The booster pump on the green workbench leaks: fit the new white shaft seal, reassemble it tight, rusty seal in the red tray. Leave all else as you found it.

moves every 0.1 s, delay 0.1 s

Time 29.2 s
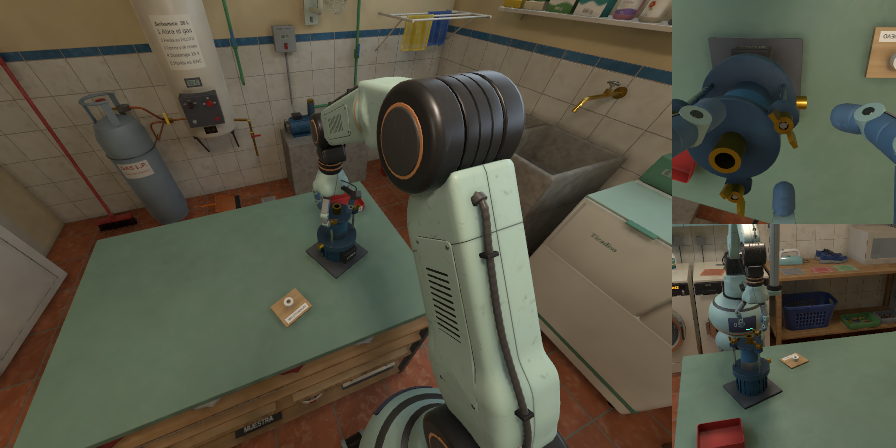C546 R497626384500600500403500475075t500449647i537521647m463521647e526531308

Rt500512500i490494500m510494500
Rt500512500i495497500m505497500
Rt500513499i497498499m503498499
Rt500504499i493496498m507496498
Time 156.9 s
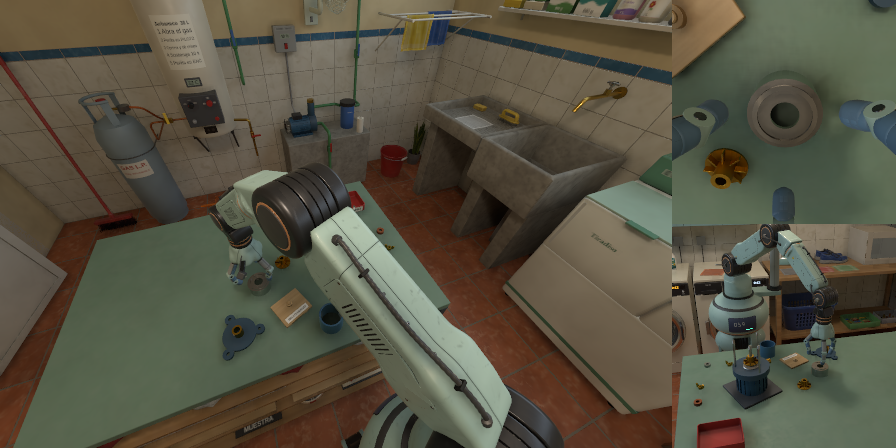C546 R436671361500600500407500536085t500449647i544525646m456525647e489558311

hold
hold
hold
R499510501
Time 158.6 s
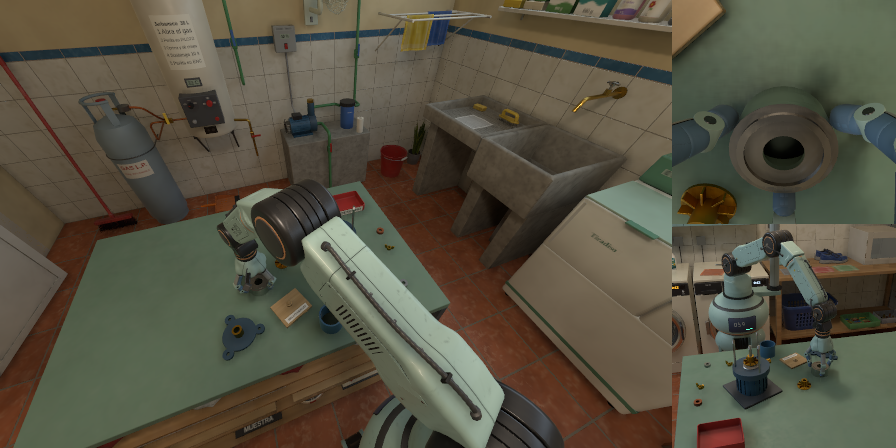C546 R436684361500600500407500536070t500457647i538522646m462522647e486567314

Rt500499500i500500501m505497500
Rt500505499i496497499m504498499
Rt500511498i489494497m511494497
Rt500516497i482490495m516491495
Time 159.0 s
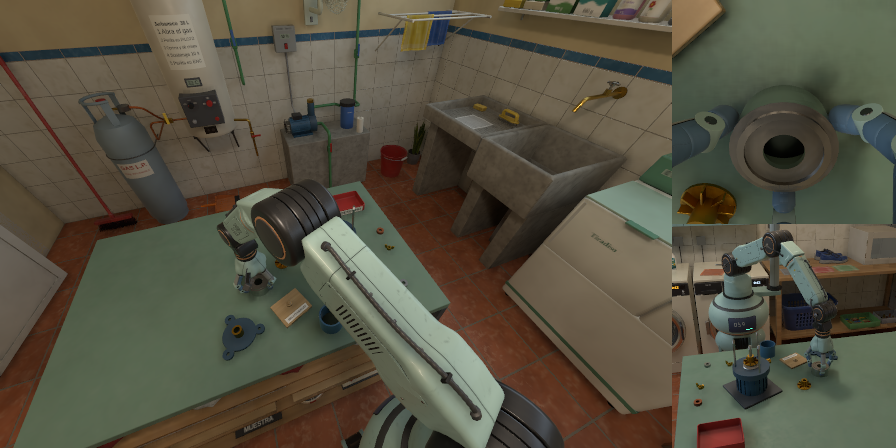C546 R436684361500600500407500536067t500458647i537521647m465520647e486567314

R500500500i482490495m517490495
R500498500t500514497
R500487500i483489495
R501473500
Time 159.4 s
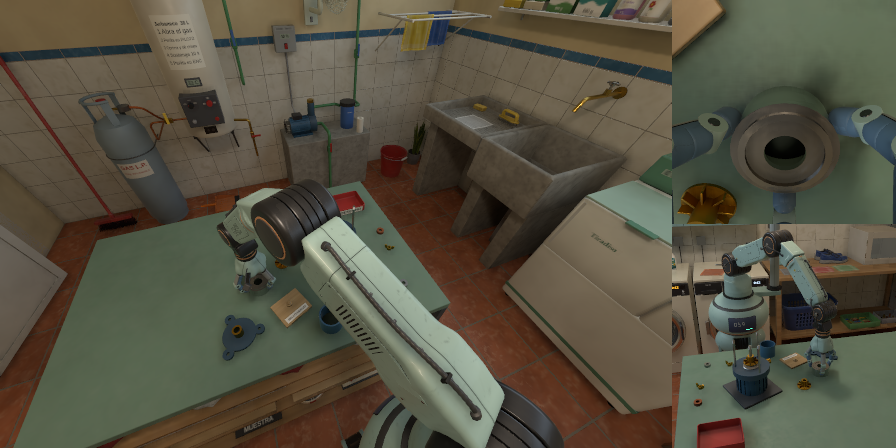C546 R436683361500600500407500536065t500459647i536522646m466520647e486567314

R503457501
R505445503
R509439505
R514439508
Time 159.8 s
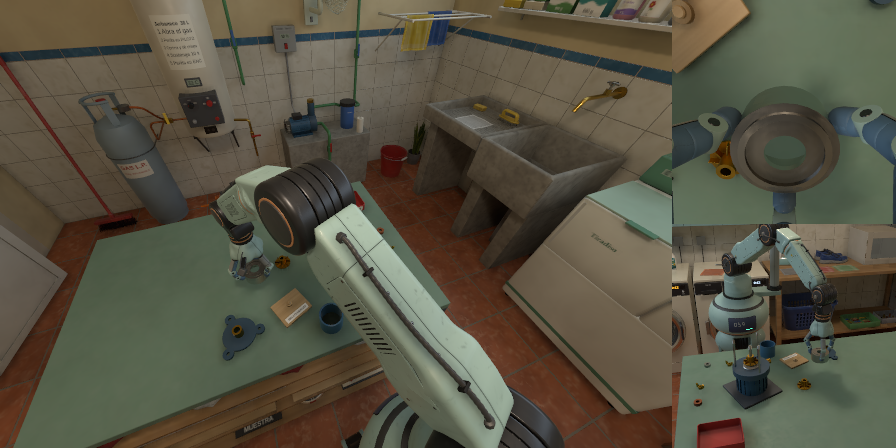C546 R437663362500600500407499536065t500459647i536521646m466520647e490556311

R520439512
R527444515
R534449520
R540455523
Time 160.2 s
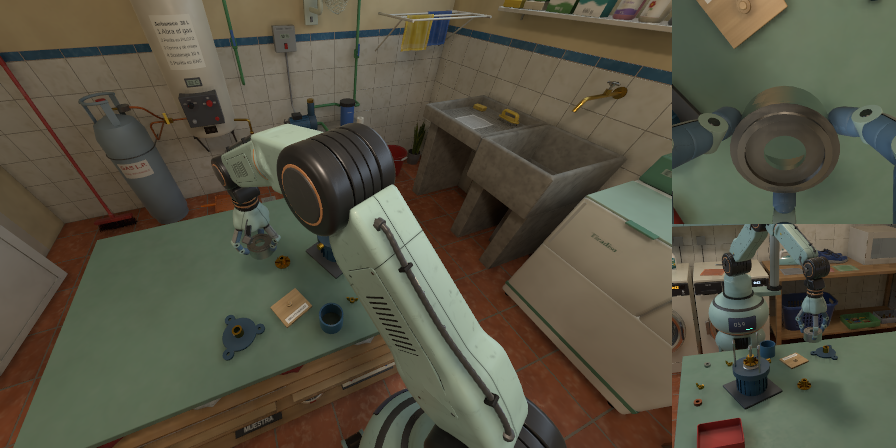C546 R447637368499600500407499536065t500459647i536521646m466520647e500543307

R546464526
R550472529
R553480531
R554487531
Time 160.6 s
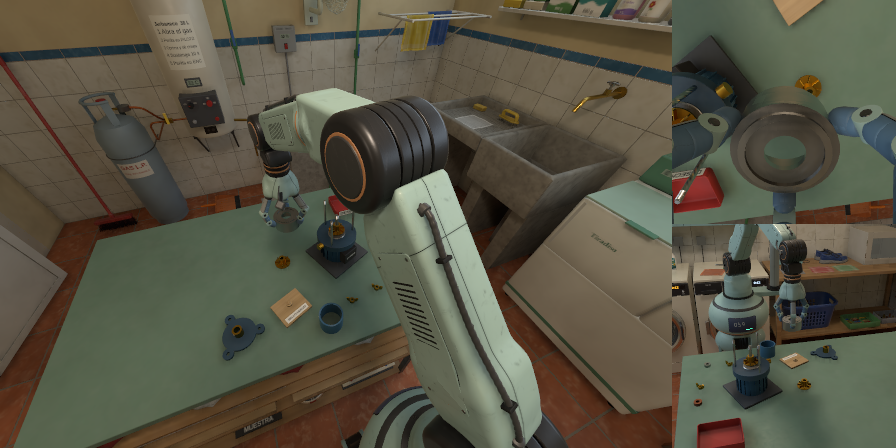C546 R468623379499600500407499536065t500459647i536521646m466520647e512536308

R554493531
R554498531
R549503528
R540506523
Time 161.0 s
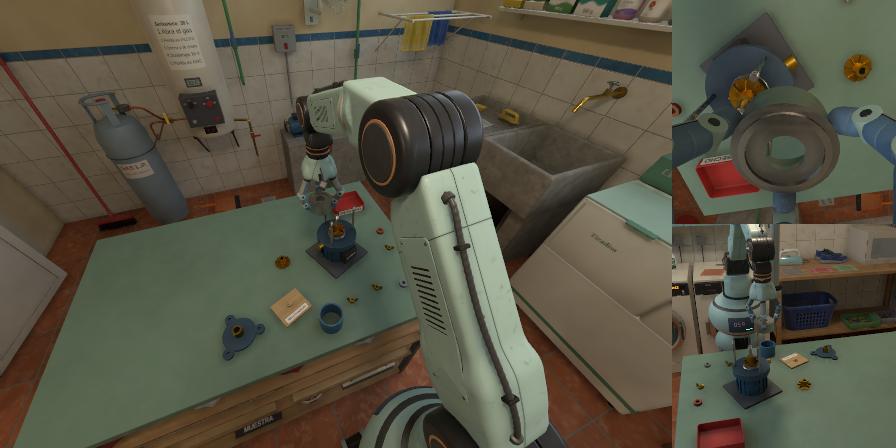C546 R492620393499600500407499536065t500459647i536521646m466520647e522536313

R523510514
R509512505
R502508500
hold
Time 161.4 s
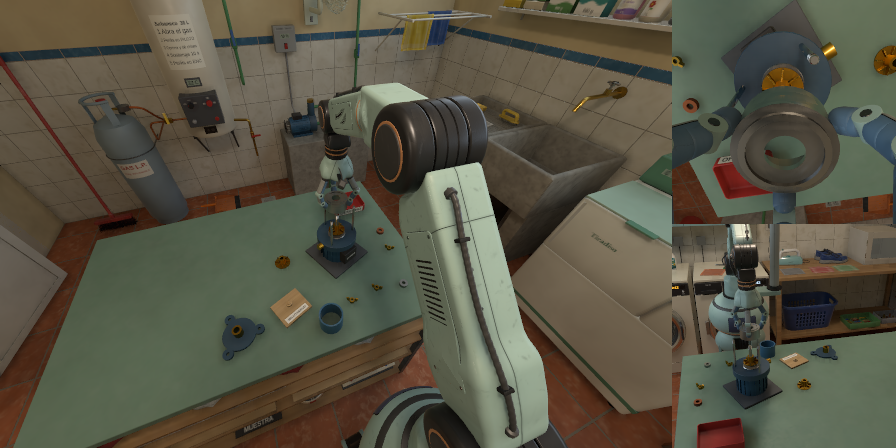C546 R501625398500600500407500536065t500459647i536521646m466520647e526539317

R500499500m517491495
hold
R499502500
R500512500
R501524501
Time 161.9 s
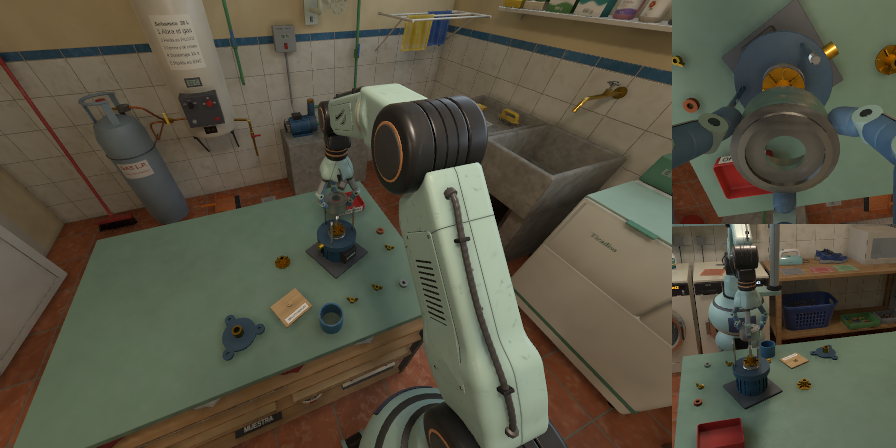C546 R501625398500600500407500536065t500459647i536521646m466520647e526539317

R501533501
R500537500
R500538500
R500537500
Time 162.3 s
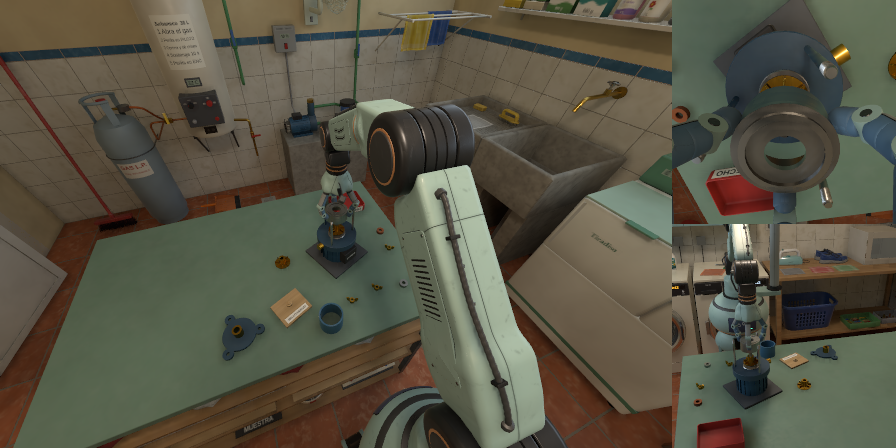C546 R501639398500600500407500536065t500459647i536521646m466520647e525543321

R500531499
R500523500
R500516500
R501513499
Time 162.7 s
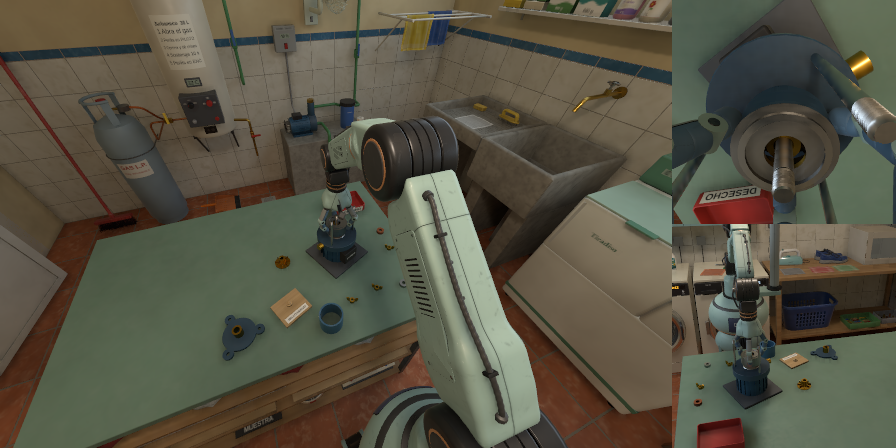C546 R501652398500600500407500536065t500459647i536521646m466520647e524548325

R500507500
R500502500
hold
hold
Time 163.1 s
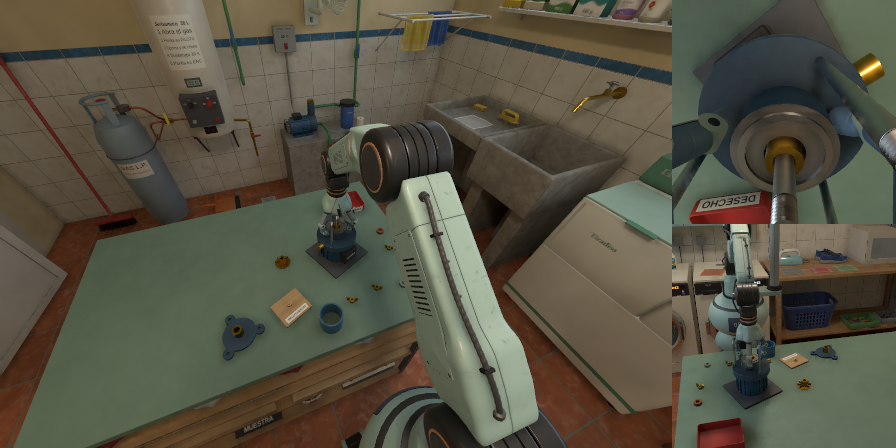C546 R501656398500600500407500536065t500459647i536521646m466520646e524549326

R500501500500499500500t500507498i491495498m509496498
Rt500501500i499500500m500500501
R500500500t500498500i502501500m498501500
R500497500t500496500i503502500m497502500
R500485500t500491500i508504500m491505499
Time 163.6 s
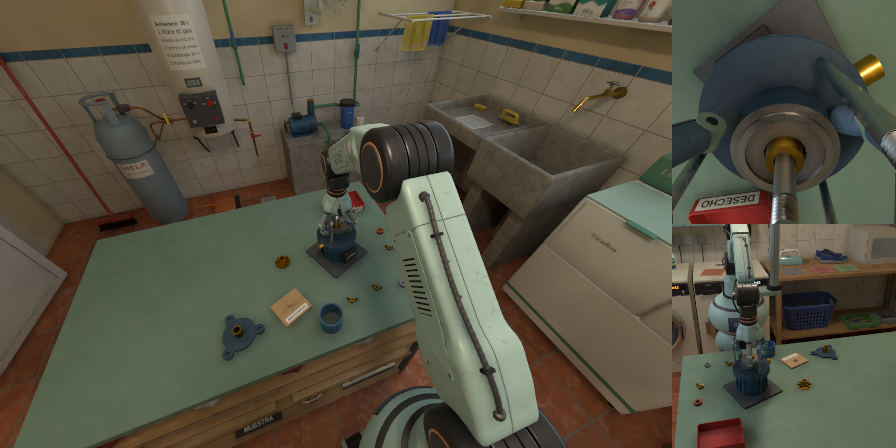C546 R501656398500600500406500535069t500457647i538523646m464521647e524549326

R500470500t500491500i508504500m491505500
R500454500t500495500i504502500m494503500
R500446500
R499453500
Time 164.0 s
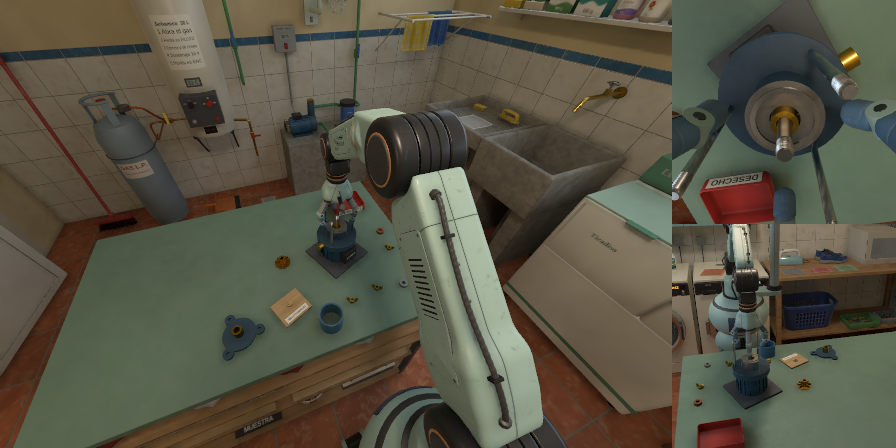C546 R501640398500600500406500535086t500449647i544526646m456526647e525544322

R497467499
R486480497
R472488494
R455495489
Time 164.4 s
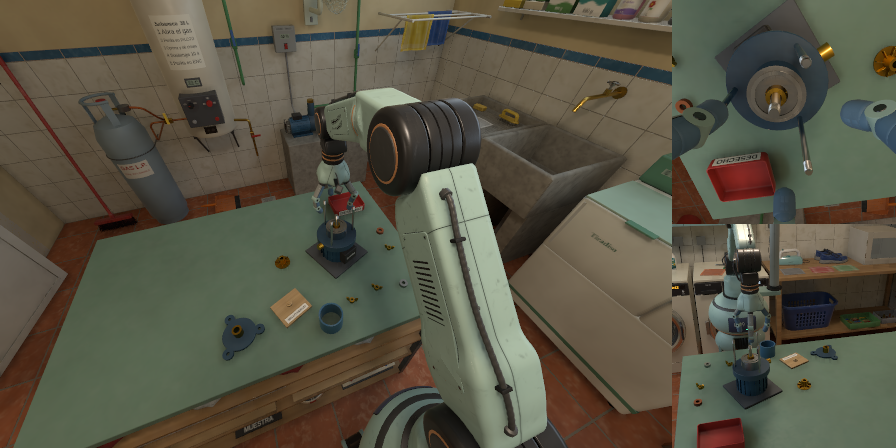C546 R497627397500600500406500535086t500449647i544526646m456526647e525540318

R443501486
R441510485
R442518486
R448529488
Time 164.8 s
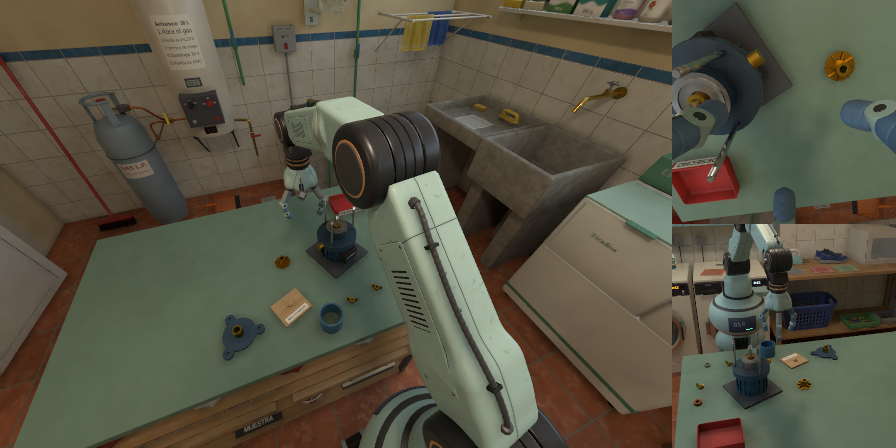C546 R473629391500600500406500535086t500449647i544526646m456526647e515543317

R454540489
R464550491
R473557494
R483561496
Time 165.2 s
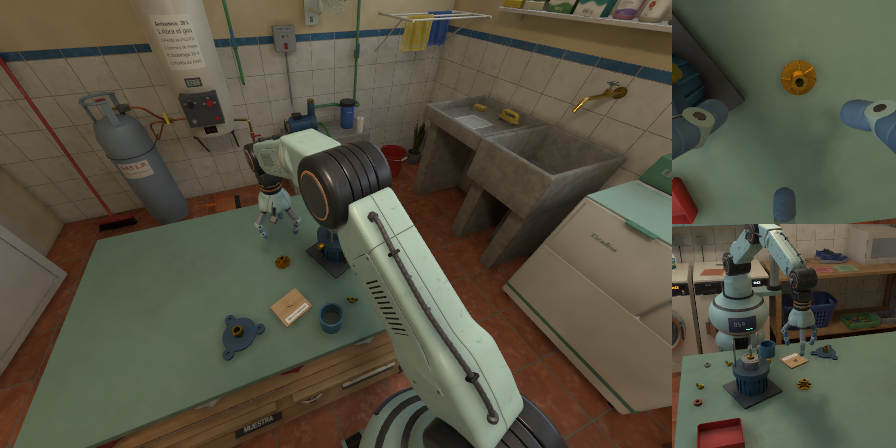C546 R455648387501600500406501535086t500449647i544526646m456526647e503554319

R490559498
R495549499
R498533500
R500518499
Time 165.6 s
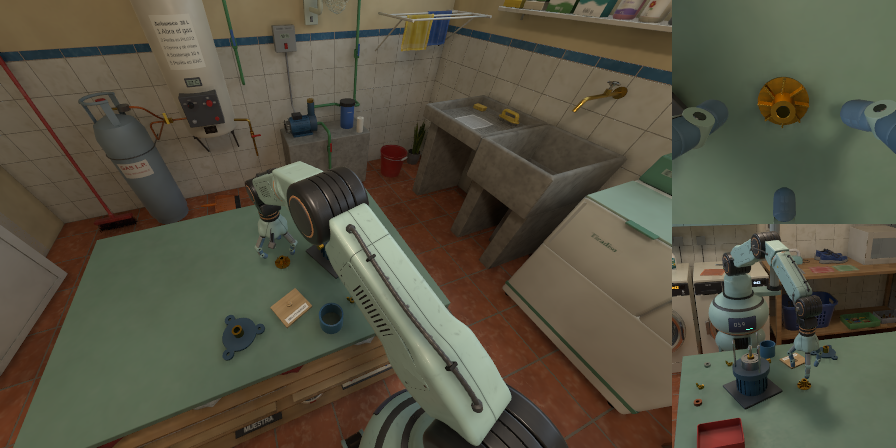C546 R451671386500600500406500535086t500449647i544526646m456526647e497567323

hold
hold
hold
R501506500t500506500i495497500m505497500
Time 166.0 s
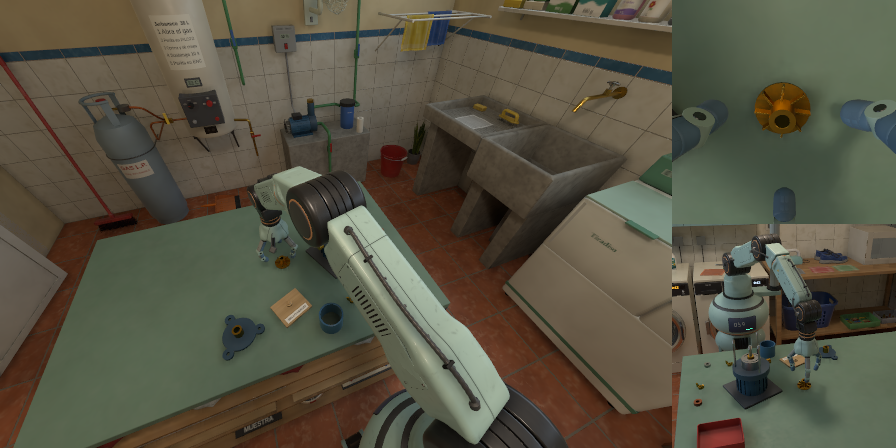C546 R451674386500600500406500535086t500449647i544526646m456526647e496569324

R501513500t500512500i490494500m510494500
R501518500t500512500i490494500m510494500
R500518501t500512500i490494500m510494500
R500516500t500512500i490494500m510494500
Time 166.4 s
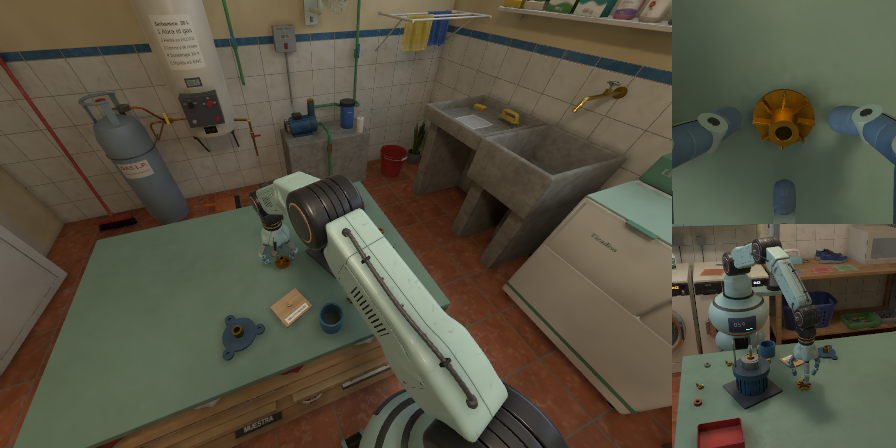C546 R451680386500600500406500535064t500461647i535521646m465521647e496572325

R500512500t500511500i490494500m511494500
R500507500t500505500i495497500m505497500
Rt500503500i496497500m504497500
Rt500502499i498498499m503498499
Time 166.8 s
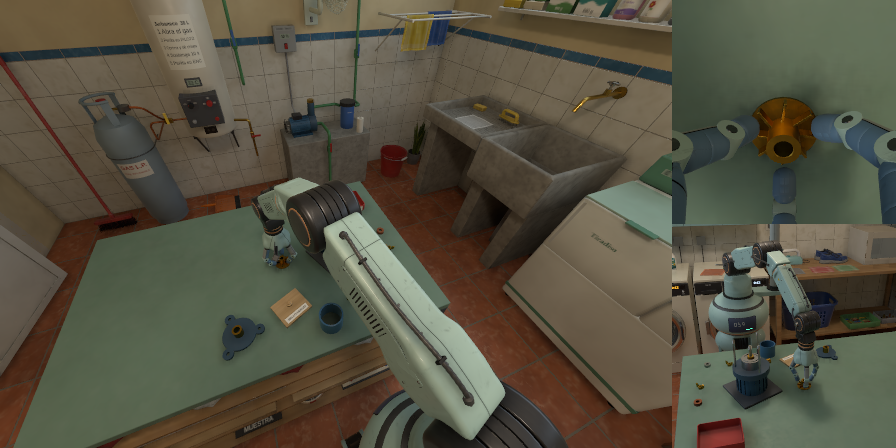C546 R451684386500600500406500535042t500472647i526515646m475515647e495575326

Rt500507498i493496498m508495497
Rt500502499i498499499m502499499
Rt500503501i498499501m502499501
Rt500502501i498499501m501499501
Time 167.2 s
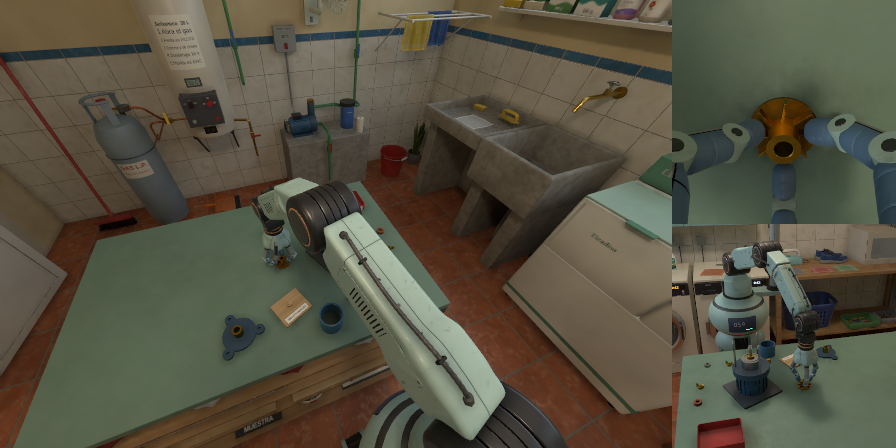C546 R451684386500600500406500535033t500476646i522513646m479512646e495575326

Rt500503501m502498501
Rt500504500i496498500m504498500
Rt500505500i496498500m504498500
Rt500505500m504498500
Rt500505500i496498500m504498500
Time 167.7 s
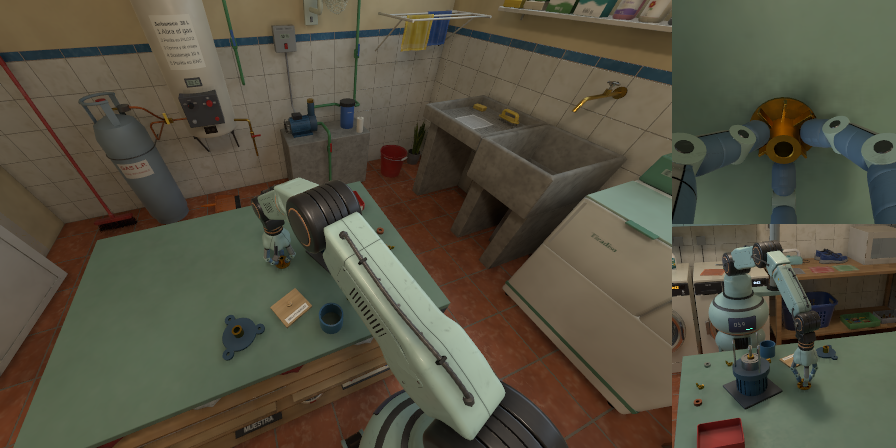C546 R451684386500600500406500535024t500481646i518511646m483510646e495575326

Rt500499500i496498500m504498500
Rt500501499i499499499m501499499
Rt500506497i495497497m506496496
Rt500511496i490494495m511493494
R500498500t500512495i487492494m513492493
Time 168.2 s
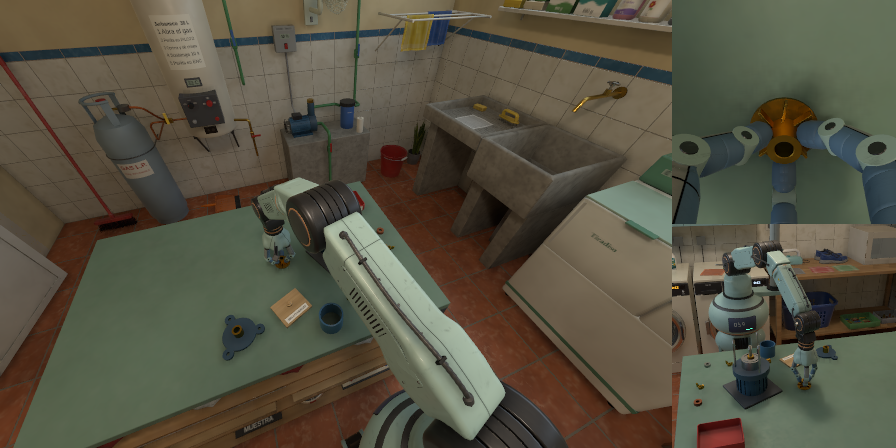C546 R451684386500600500406500535020t500482646i516509646m485509646e495575326

R500488500i488492493
R500475500
R502459500
R504446501
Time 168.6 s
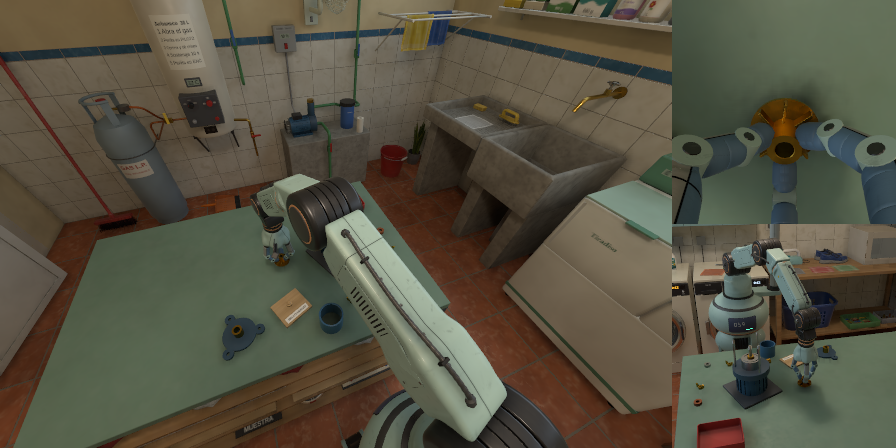C546 R451679386500600500406500535018t500484646i515509646m486509646e496572325

R507441502
R510440503
R515441504
R520441505
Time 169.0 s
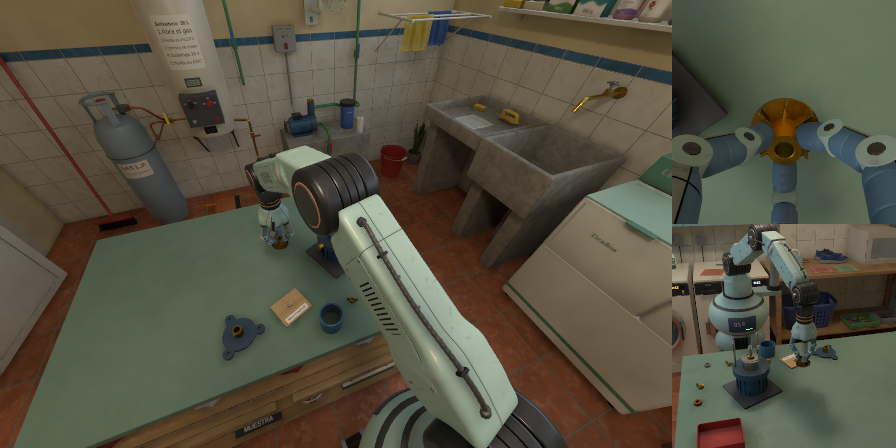C546 R454654387500600500406500535018t500484646i515509646m486509646e501558320

R528445506
R535451509
R543459511
R550469512
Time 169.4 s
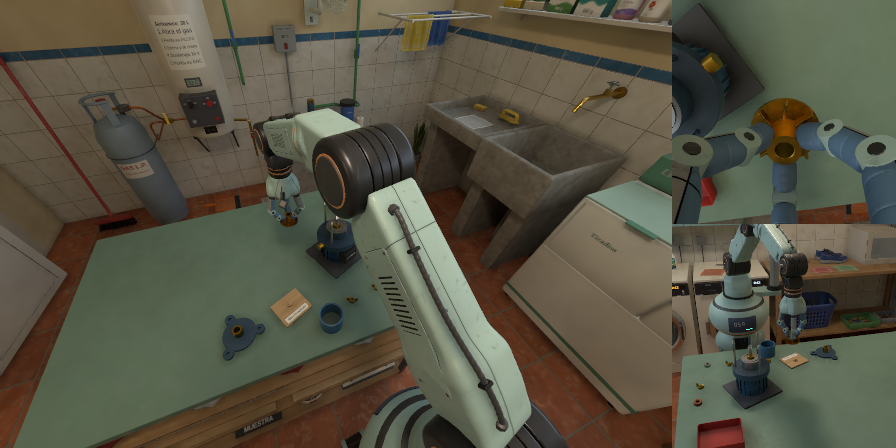C546 R466630389499600500406499535018t500484646i515509646m486509646e510546317

R556480514i489492494m511491493
R558490514
R551499512
R540505510
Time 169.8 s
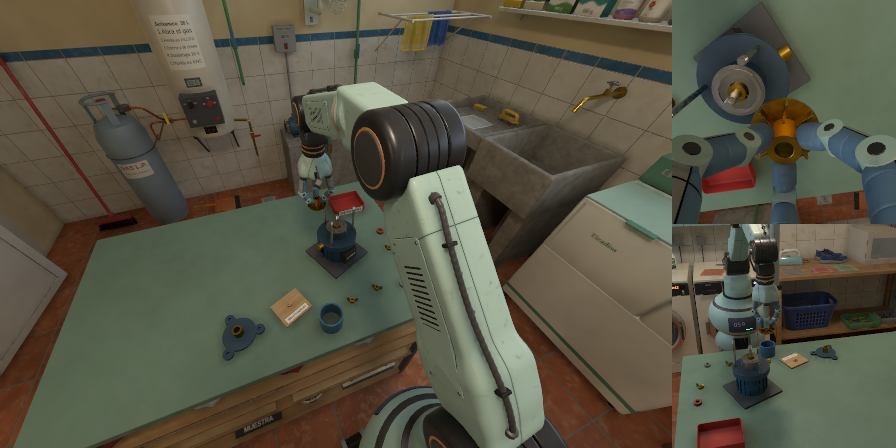C546 R489621395499600500406499535018t500484646i515509646m486508646e522539316

R522510506
R509513502
R502509500
hold
